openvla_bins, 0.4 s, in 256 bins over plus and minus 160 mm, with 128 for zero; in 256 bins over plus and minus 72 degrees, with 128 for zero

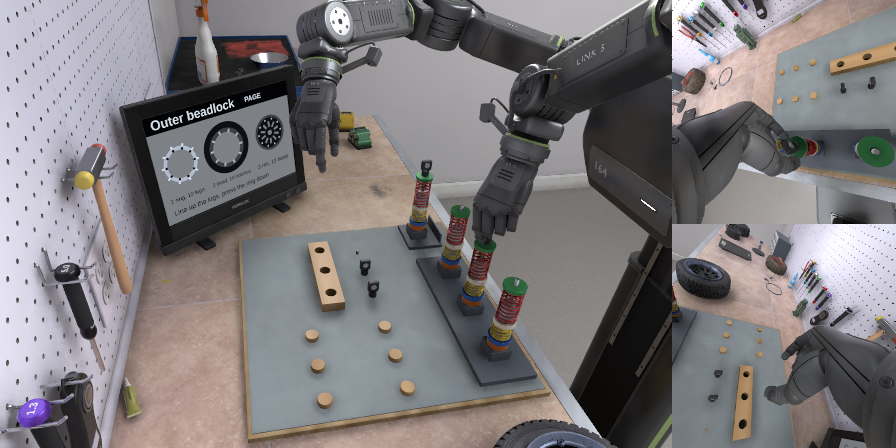R -12 -105 768, 14 85 51, -32 53 -78, 28, tips 13 11 104, 13 68 105, 5 36 62, -8 34 55, -18 33 50. L 230 6 727, 16 68 72, 65 -62 44, 16, tips 12 -19 105, 13 -59 106, 6 -37 62, -8 -34 55, -18 -33 50. Base. Camera 601, 3 -82 -57

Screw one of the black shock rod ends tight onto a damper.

128 128 128 128 128 128 90 128 128 128 128 128 128 128 128 128 128 128 128 128 128 128 128 128 128 128 129 128 0 128 121 128 128 136 127 128 128 128 128 128 128 128 128 128 128 128 128
